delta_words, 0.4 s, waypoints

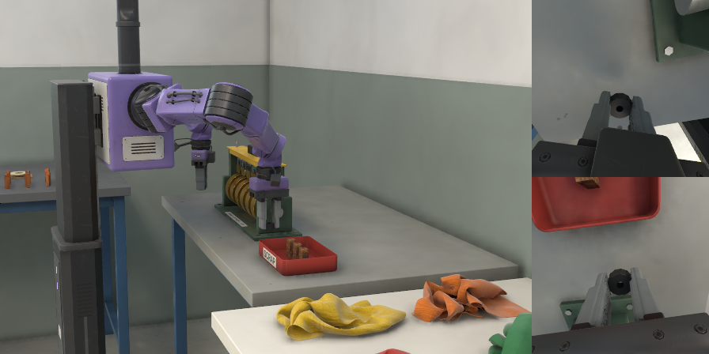R 8 472 1968, 0 100 0, -93 0 -36, 27. L -215 471 2508, 0 100 0, -11 0 -99, 27. Base. Camera 1356, 0 17 98, 100 0 0

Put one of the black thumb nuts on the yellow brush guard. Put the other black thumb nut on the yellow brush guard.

R right 3 up 109 away 17 ccw 26 close 10 L right 29 up 108 near 15 ccw 35 close 10 B500500500
